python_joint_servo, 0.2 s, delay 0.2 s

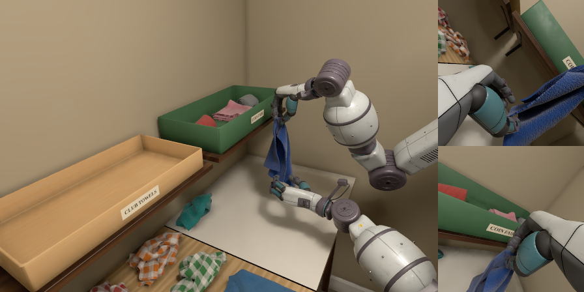R joints 39 9 -29 128 -22 -113 37, 624 -106 1183, 32 -14 -94, 86 -37 35, 3, tips 21 48 152, 30 71 153, 6 72 153. L joints -2 3 -30 110 -66 -26 151, 580 -74 962, 72 -70 -3, -70 -72 0, 34, tips 21 -31 153, 30 -85 155, 6 -85 154. Torso joints 569. Base. Camera 200 774 1518, 57 -71 -41, -79 -61 -5
right.servo_j([0.688, 0.160, -0.512, 2.228, -0.378, -1.968, 0.645])
right.gripper.move(0.003)
right.move_thumb(0.021, 0.048, 0.152)
right.move_index(0.030, 0.071, 0.153)
right.move_middle(0.006, 0.072, 0.153)
left.servo_j([-0.038, 0.056, -0.532, 1.913, -1.146, -0.452, 2.635])
left.gripper.move(0.034)
left.move_thumb(0.021, -0.031, 0.153)
left.move_index(0.030, -0.085, 0.155)
left.move_middle(0.006, -0.085, 0.154)
torso.move(0.569)
base.move(0.000, 0.000, 0.000)

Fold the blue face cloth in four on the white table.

right.gripper.move(0.000)
right.move_thumb(0.022, 0.054, 0.150)
right.move_index(0.030, 0.067, 0.152)
right.move_middle(0.006, 0.070, 0.153)
left.servo_j([-0.032, 0.055, -0.531, 1.908, -1.143, -0.452, 2.634])
left.move_thumb(0.022, -0.031, 0.153)
